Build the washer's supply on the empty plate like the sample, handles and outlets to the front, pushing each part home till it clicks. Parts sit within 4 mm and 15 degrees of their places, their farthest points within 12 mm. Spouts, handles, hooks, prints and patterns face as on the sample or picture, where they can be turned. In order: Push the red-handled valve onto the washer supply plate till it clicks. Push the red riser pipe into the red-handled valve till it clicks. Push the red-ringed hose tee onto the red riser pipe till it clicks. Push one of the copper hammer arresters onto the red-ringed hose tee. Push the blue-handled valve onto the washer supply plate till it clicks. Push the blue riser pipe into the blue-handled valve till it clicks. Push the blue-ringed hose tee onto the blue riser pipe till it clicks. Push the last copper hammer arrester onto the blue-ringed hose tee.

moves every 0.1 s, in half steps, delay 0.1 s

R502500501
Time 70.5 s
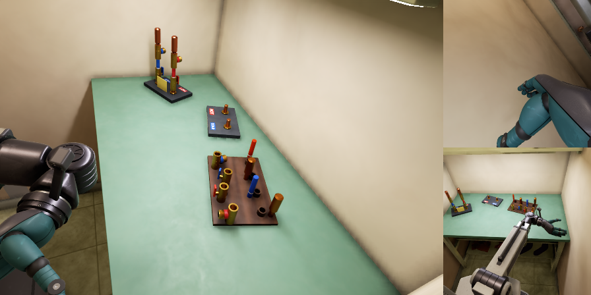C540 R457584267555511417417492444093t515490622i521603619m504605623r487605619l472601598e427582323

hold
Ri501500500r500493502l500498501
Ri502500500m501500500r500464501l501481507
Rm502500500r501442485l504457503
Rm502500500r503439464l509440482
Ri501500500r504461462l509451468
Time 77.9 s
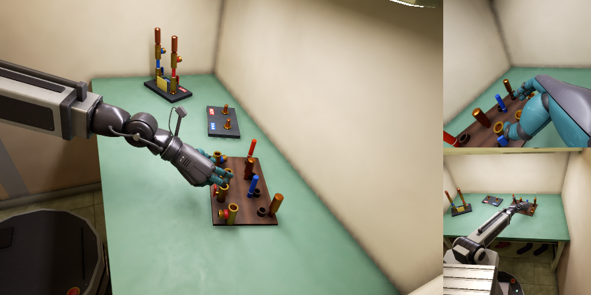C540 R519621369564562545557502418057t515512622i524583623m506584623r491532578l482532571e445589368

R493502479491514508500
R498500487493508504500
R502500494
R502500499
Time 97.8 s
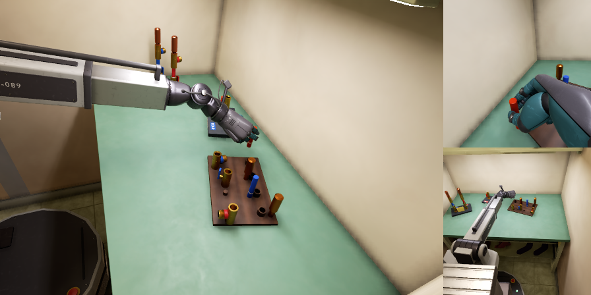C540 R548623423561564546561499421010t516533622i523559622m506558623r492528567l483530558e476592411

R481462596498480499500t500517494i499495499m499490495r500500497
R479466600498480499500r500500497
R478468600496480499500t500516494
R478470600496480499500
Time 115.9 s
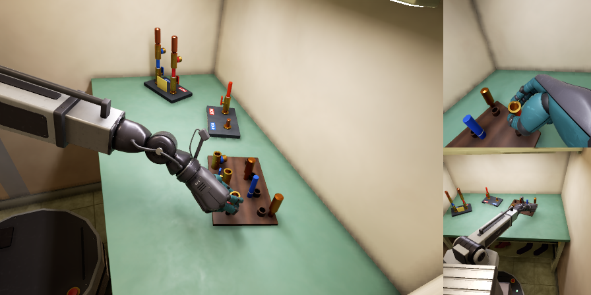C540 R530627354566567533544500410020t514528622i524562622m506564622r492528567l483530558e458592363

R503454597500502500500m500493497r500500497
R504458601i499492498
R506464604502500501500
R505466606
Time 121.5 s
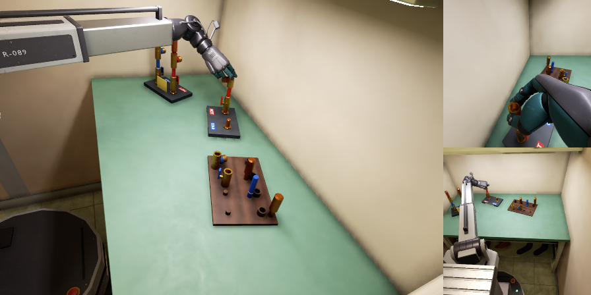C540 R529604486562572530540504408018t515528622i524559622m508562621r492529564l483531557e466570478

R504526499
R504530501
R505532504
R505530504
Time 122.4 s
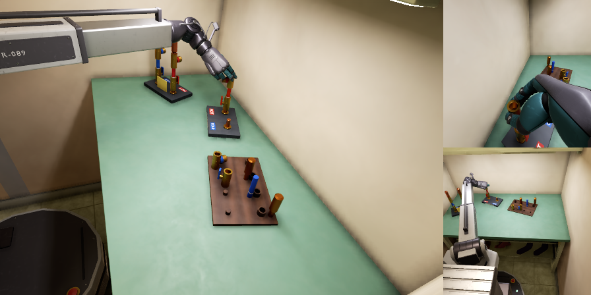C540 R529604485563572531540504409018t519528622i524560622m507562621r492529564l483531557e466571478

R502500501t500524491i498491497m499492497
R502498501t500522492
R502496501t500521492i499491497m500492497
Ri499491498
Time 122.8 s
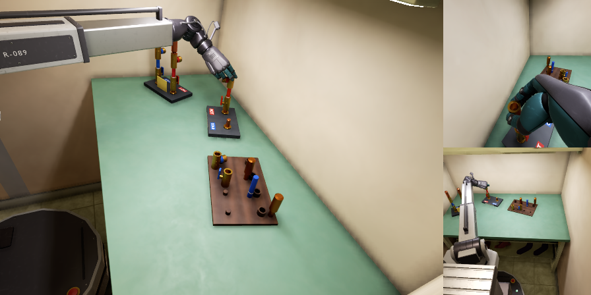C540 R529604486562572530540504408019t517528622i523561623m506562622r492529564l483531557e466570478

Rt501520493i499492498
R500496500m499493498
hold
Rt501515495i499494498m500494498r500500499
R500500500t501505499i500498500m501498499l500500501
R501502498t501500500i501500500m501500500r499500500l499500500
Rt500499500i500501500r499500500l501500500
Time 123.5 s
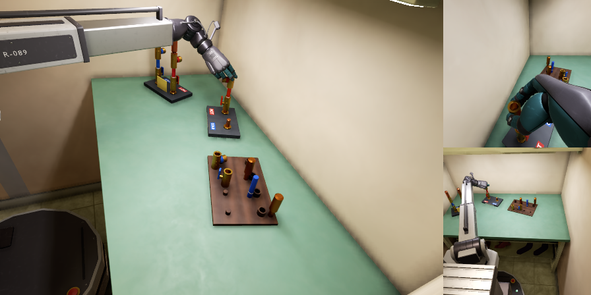C540 R529604486562572530540504408020t517527622i523562623m506563622r492529564l483531557e466570478

R502502501m500501500r500500499l501500500
R502502501t500499500i499501500m500501500r501500500l501500500
Rt500497500i500502500m500503500
R502500499t499494499i500511500m500508500r500500503l500500502
Rt499492500i500516500m500514501r499499505l500500509
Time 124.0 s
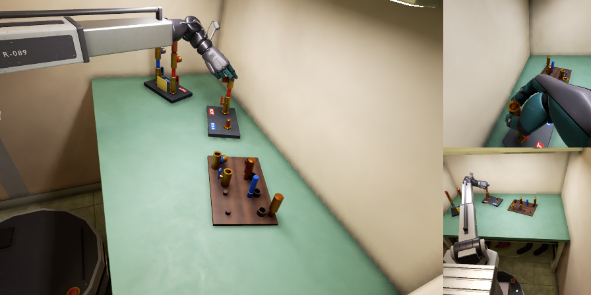C540 R529604486562572530540504408026t517525622i523565623m507566622r493529565l483531556e466570478

Rt499493500i500512499m500514501r499502509l500500507
Rt499496500i500505499m500506500r499502507l500501509
Rm500501500r500501504l500501506
Ri500499500r500501503l500501506
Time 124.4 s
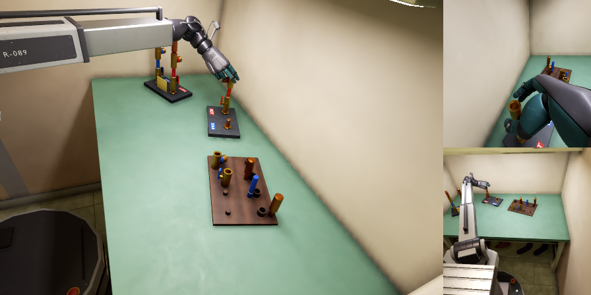C540 R529604486562572530540504408046t516517622i523578623m507579622r492530574l482531565e466570478

R501488496t499501500m500498500r500501503
R502468494
R507456477l500501502
R512458445501500498500
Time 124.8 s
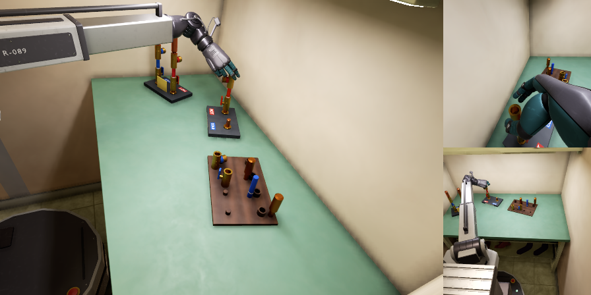C540 R529599485562572531540504409044t515518622i523577623m507577622r492531578l482532569e466567478

R517468418501500496500
R521482406501500496500
R521494400
R521502398499500498500
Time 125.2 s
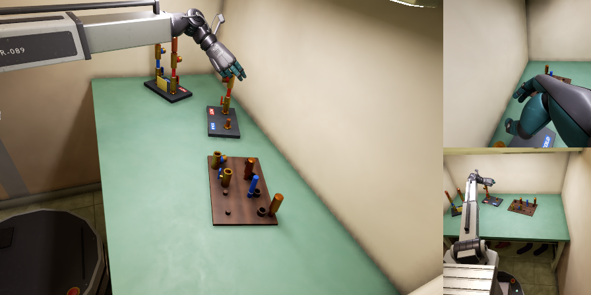C540 R533594467564571531540504409044t515518622i523577623m507577622r492531578l482532570e468562463

R521506398499500496500
R521508400
R522510400501502498500
R523512398501502498500
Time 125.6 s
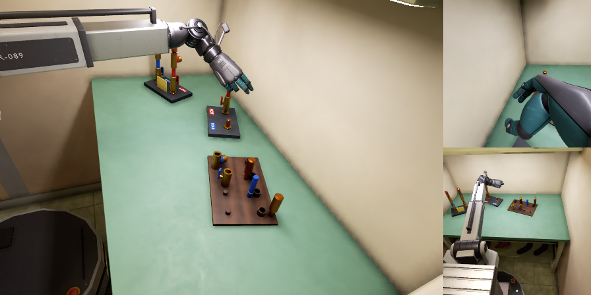C540 R538595445565569531541503409044t515518622i523577623m507577622r492531578l482532570e470564443

R521514398501502496500
R521516400
R521520400499500498500
R520520402499500498500
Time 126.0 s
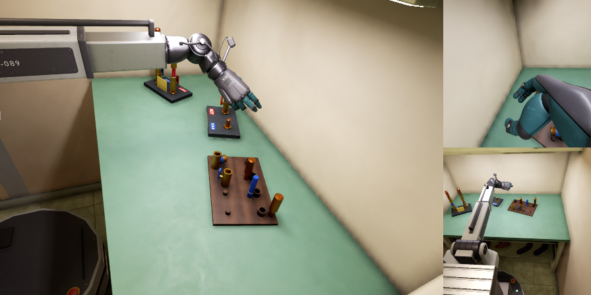C540 R542598422567568531540502408044t515518622i523577623m507577622r492531578l482532570e472567424

R520520402
R522522400501500498500
R522524402501500498500
R520526402501502498500
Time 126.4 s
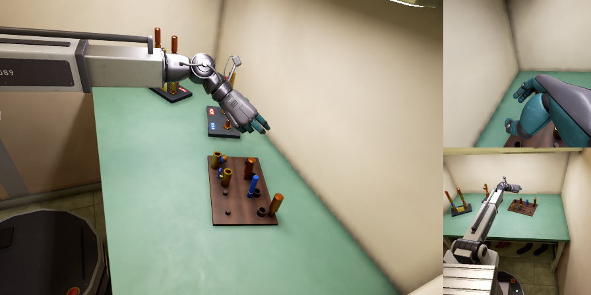C540 R547603400567567532541502409044t515518622i523577623m507577622r492531578l482532570e475571405

R519528404501502496500
R519530404
R519532404499500498500
R519534406
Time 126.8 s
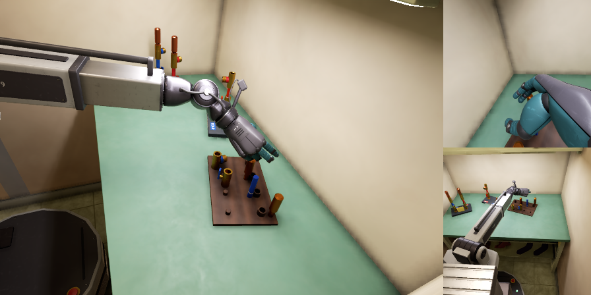C540 R551609379569565532541502409044t515518622i523577623m507577622r492531578l482532570e478577387

R519538412501502498500
R517542418501502496500
R513542433
R508540457499500498500
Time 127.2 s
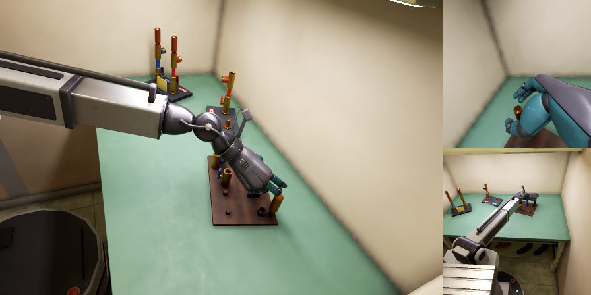C540 R555618359570563532540501409044t515518622i523577623m507577622r492531578l482532570e482585370

R505530476
hold
hold
hold
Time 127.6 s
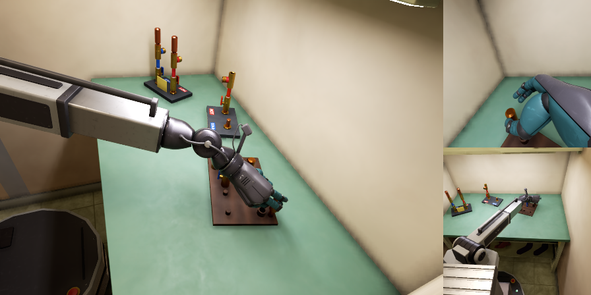C540 R556623355571563532541500409044t515518622i523577623m507577622r492531578l482532570e482591365

R502500501
hold
hold
R501500502
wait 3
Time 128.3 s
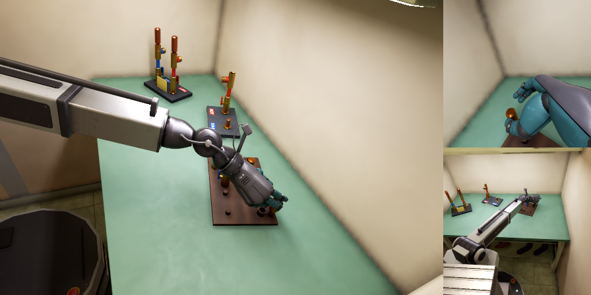C540 R556623355571563531540500409044t515518622i523577623m507577622r492531578l482532570e483591365

R512514503
R521528506
R521538508
R515540506
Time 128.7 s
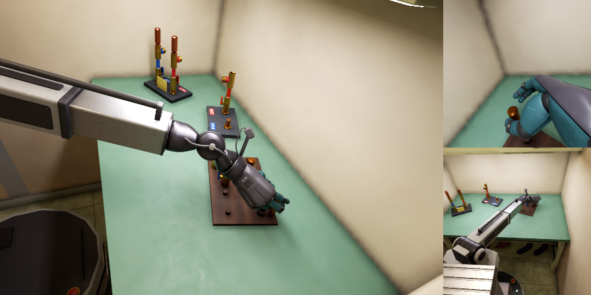C540 R559627356571563531540500409044t515518622i523577623m507577622r492531578l482532570e485594366

R508534502
R502526501
R502514501
R501504502
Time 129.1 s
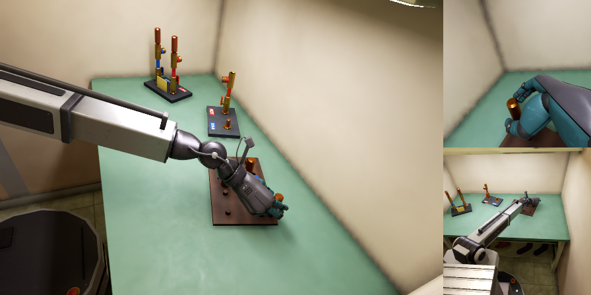C540 R560633357571563531540500409044t515518622i523577623m507577622r492531578l482532570e487600366

hold
R500500500
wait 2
Rt500503500i500497500m500497500
Rt500504500i500495500m500496500
Rt500504500m500496500
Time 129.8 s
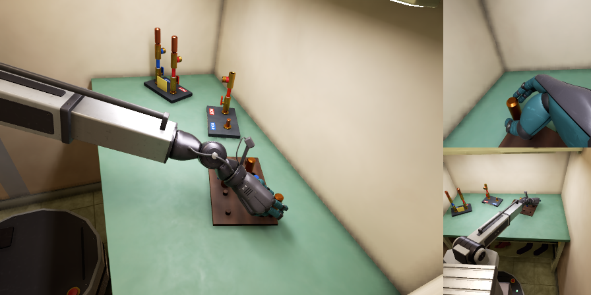C540 R560634357571563531540500409043t515519622i523577623m507576622r492531578l482532570e487601366

Rt500504500i500497500m500496500
Rt500504500i500497500m500496500
Rt500504500m500496500
Rt500504500i500497500m500496500
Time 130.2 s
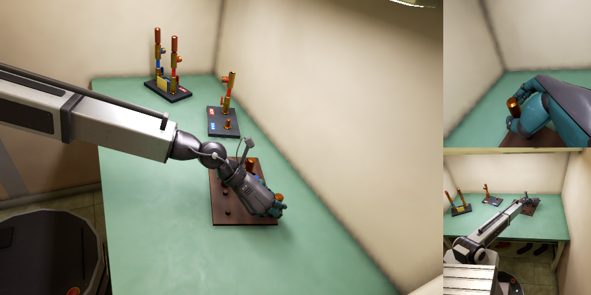C540 R560634357571563531540500409033t515524622i523572623m507571622r492531578l482532570e487600366

Rt500504500i500497500m500496500
Rt500504500m500496500
Rt500504500i500497500m500496500
Rt500505500i500497500m500496500
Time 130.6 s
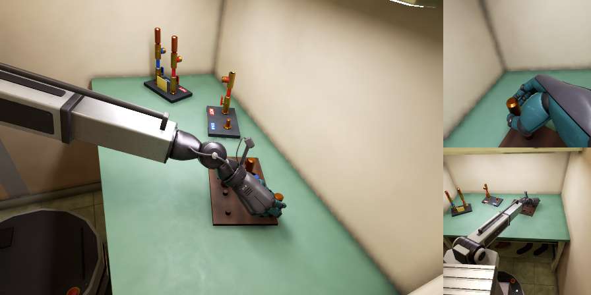C540 R560634357571563531540500409024t515528622i523568623m507566623r492531578l482532570e487600366

Rt500499500i500497500m500501500
Ri500497501
Ri500497500
Ri500495500
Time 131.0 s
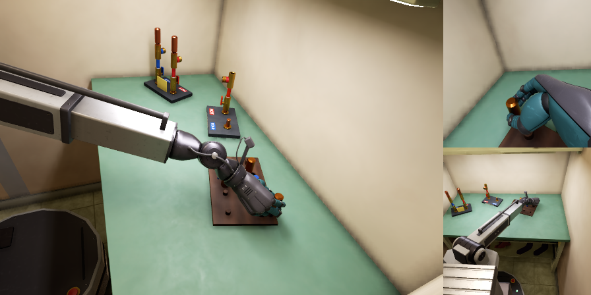C540 R560634357571563531540500409023t515528623i523565623m507566623r492531578l482532570e487600366

Rt500505499i500498500m500498500
Rt501513496i499496499m499495498r500499497l501500498
Rt502519494i499493498m499492497r500499496l501499496
Ri499491498r500499496l502499496
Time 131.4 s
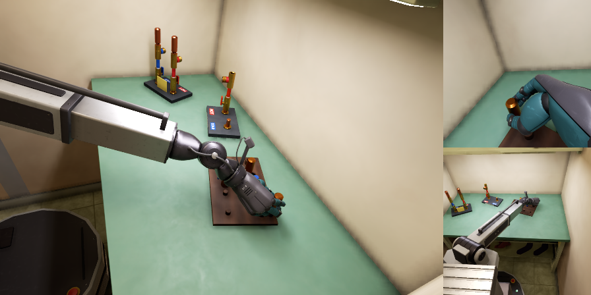C540 R560634357571563531540500409021t515529622i524564623m506565623r492531578l482532570e487600366

Ri499490498m500493498r500499496l502499496
Rr500499496l502500496
Rr500499496l501499496
Rr500499496l501499496
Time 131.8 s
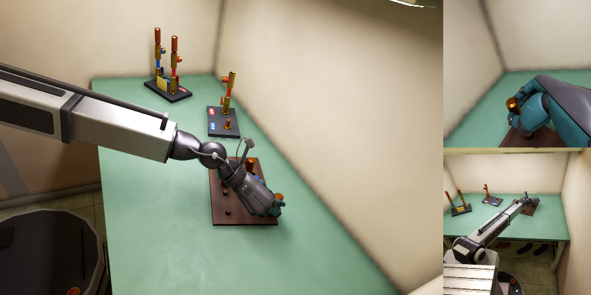C540 R560634357571563531540500409019t515530622i524564623m506564622r492530573l484531564e487600366

R502488501r500499496l500499496
R502464501
R498442514500496500500r500499496
R491430539500488500500r500499496l500501499
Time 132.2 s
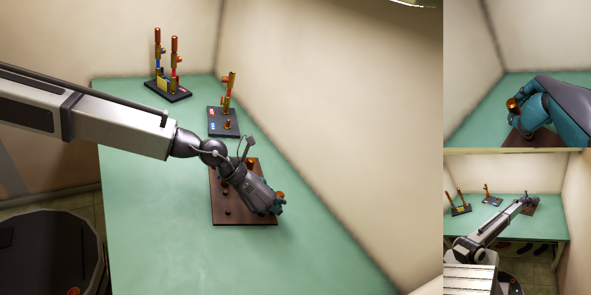C540 R561630357571563531540500409019t515530622i524563623m506564622r492529569l484530559e487597366

R489430561500484500500
R486436577500484500500
R483446589500484500500r500501497l500501499
R481450594500484500500
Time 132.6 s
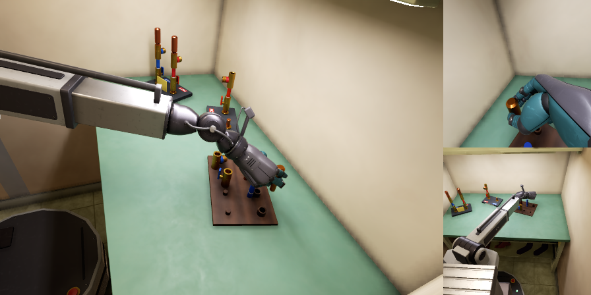C540 R558615369567563538549500413019t514530622i524563623m506564622r492528566l483531558e484585373

R481454596502484501500
R481458594502486501500
R483458597500486500500
R482462599500486500500
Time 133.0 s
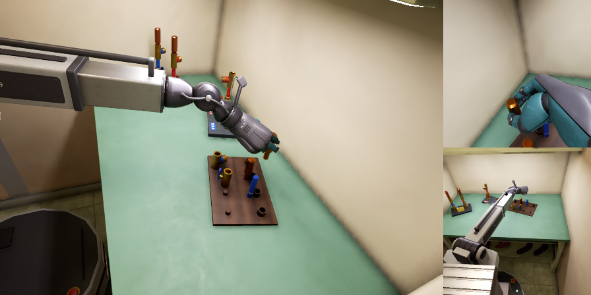C540 R554606388563563545558500419019t514530622i524563623m506564622r492529564l483531556e479576386

R482462599500484500500
R480464598500484500500
R480466598502486501500
R482466599502486501500
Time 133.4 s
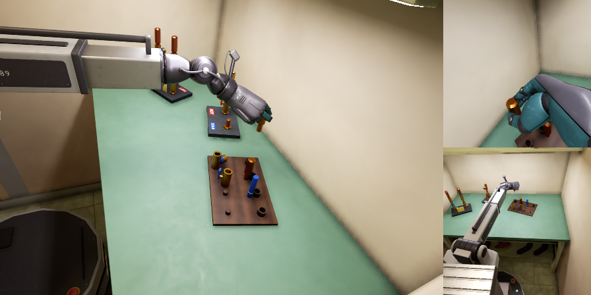C540 R548596413557564552567500426019t514530622i524563623m506564622r492529564l483531556e475568400

R481468601500484500500
R481468601500484500500
R482470599502486501500
R481472601502484501500
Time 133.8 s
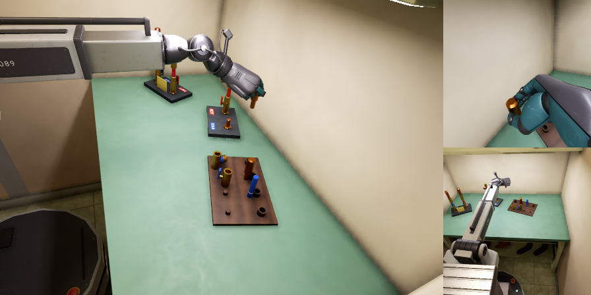C540 R544589436551564558575500434019t514530622i524563623m506564622r492529564l483531556e473562415

R481472601500484500500t504517495r499500498
R479472600500484500500
R481476596502484501500
R483478595502482501500
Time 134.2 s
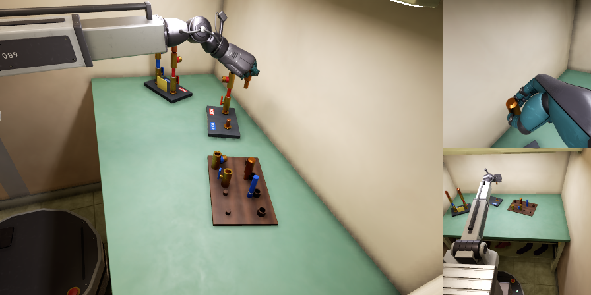C540 R539583459544564563582500443019t515529622i524563623m506564622r492529564l483531556e471557430

R486482579500482500500
R490490557500484500500
R494498534502488501500
R499500512
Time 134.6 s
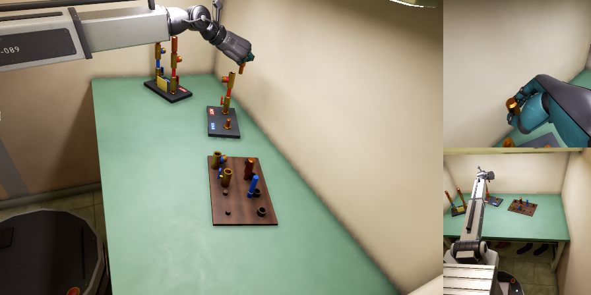C540 R535579476535564568588501453019t515529622i524563623m506564622r492528564l483531556e471553441

R502500501
hold
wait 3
R501500496
hold
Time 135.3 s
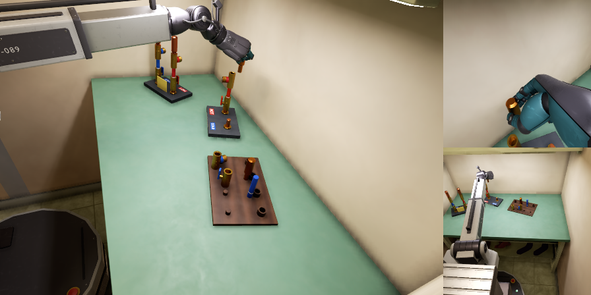C540 R535579478534564569590501456019t516529622i524563623m506564622r492528564l483531556e471554441

hold
R501498498
Rt502517494m500495498
R500500500
R493502510
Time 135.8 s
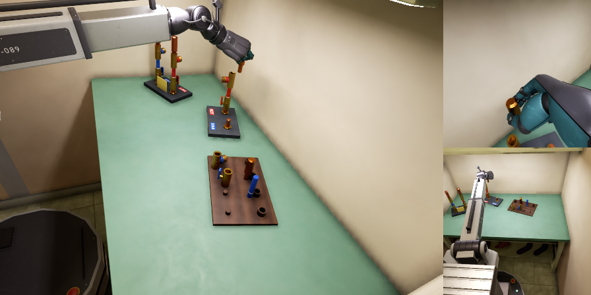C540 R535579478534564569590501456019t515529622i524563623m506564622r492528564l483531556e471554441

R484504520
R480508526499498502500
R480510526
R486512519
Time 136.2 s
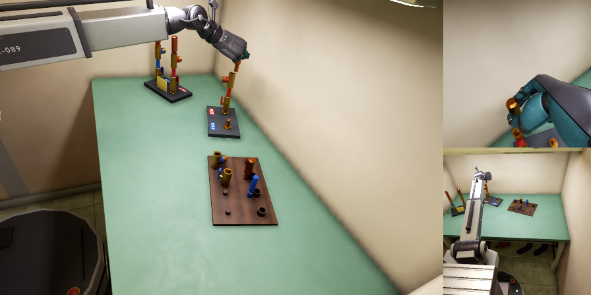C540 R531581483533564569590502456019t515530622i524563623m507564622r492528564l483531556e468554444

R493512510
R496510505
R500510500
R502512499
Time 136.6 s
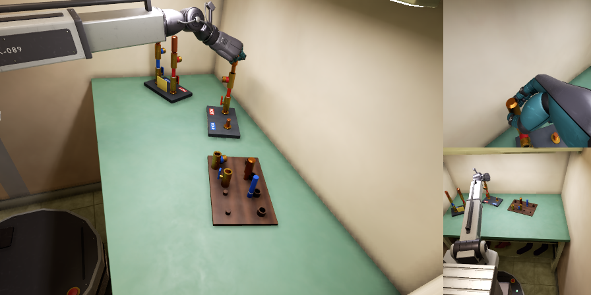C540 R529583485533564570590502456019t515530622i524563623m507564622r492528564l483531556e466557447

R503514497
R501510498
hold
hold
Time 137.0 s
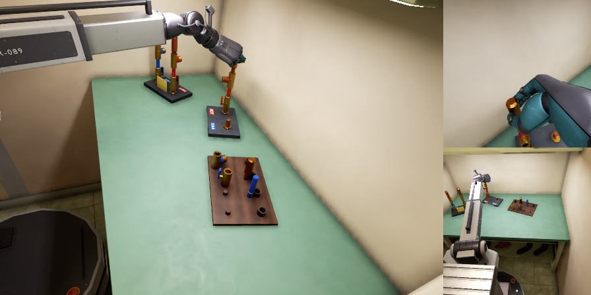C540 R529586485532564570590502456019t515530622i524563623m507564622r492528564l483531556e466559447

hold
R502506499499500502500t504525489i497486496m499490496r500501499l501500502
R502512499t505531485i497483494m499487494
R503514497t505532485i497482494m499486494l501500501
R503512497t505533485i498480494m499485494
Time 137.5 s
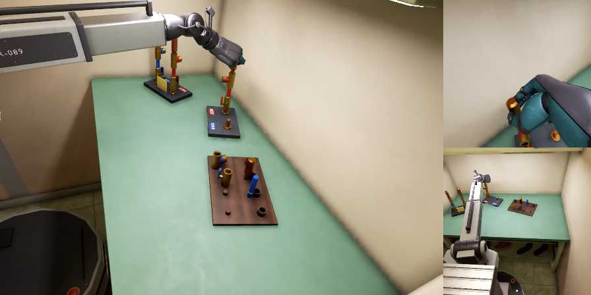C540 R529588485532565569590502456018t515531622i523563623m506564622r492529564l483531557e467560447

R502510499501500502500t505532485
R500508500
R501510498500500500500
R502516499
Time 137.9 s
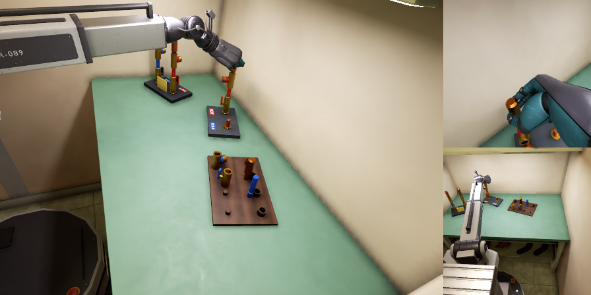C540 R529589485531564570590503456018t516530622i525562623m505563622r492529564l483531556e467561447

R502522501
R502526501
R504530501t502534484i496483495m500486494
R504532501
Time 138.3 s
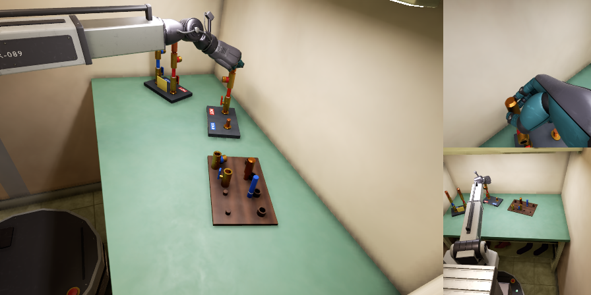C540 R529590485532564570590502457017t518530622i526562623m506562622r492529564l483531556e467563447

R503532503
hold
hold
R505522504t500532485i496484495m498487494
R503512503t500529487i496486496m498489495
